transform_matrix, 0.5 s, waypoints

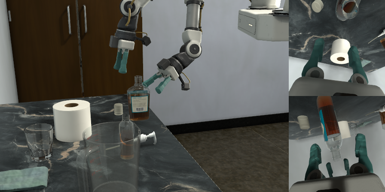R 490 157 114, 68 48 -56, -57 82 0, 72. L 592 191 189, 18 9 -98, -40 92 0, 50. Camera 419 1305 417, 8 -96 -28, -100 -8 -2
right matrix: -0.458 -0.572 0.680 0.490 -0.315 0.820 0.478 0.157 -0.831 0.005 -0.556 0.114; gripper: 0.072
left matrix: -0.897 -0.402 0.185 0.592 -0.393 0.916 0.086 0.191 -0.204 0.004 -0.979 0.189; gripper: 0.050

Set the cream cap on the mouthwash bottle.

right matrix: -0.476 -0.299 0.827 0.468 -0.151 0.954 0.258 0.160 -0.866 -0.002 -0.500 0.075
left matrix: -0.896 -0.401 0.192 0.610 -0.392 0.916 0.085 0.115 -0.209 0.001 -0.978 0.100
